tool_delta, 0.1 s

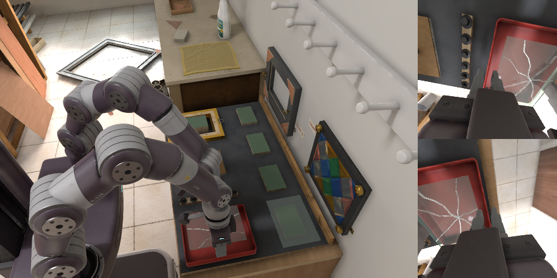R -11 832 390, 2 99 -17, 18 -17 -97, 20. L -39 836 542, -2 100 7, 17 7 -98, 20. Base. Camera 923, -4 71 71, 100 5 0

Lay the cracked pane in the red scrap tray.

R501496507502500500502 L501505507498500500502 B500500500
